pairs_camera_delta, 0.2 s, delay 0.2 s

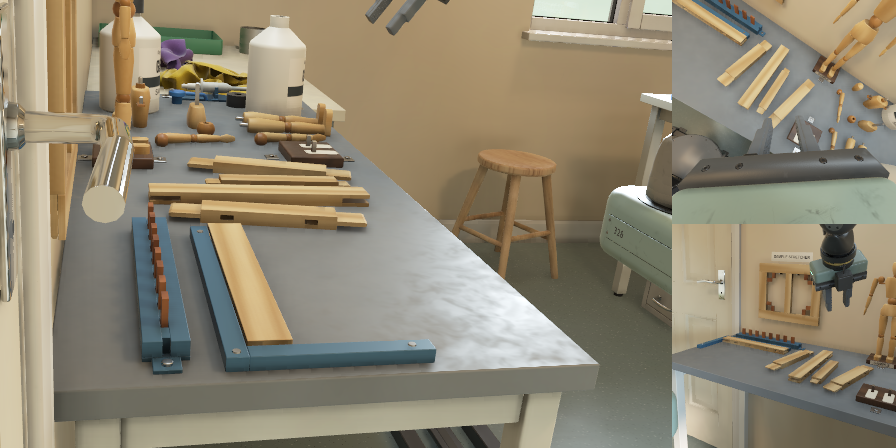R 72 -306 1211, -63 78 -2, -68 -54 50, 33. Camera 1121, 9 -94 -32

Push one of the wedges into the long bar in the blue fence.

position x=-31 y=+58 z=-90 rotation rx=+17.5 ry=-19.8 rz=+0.4 grip=-6
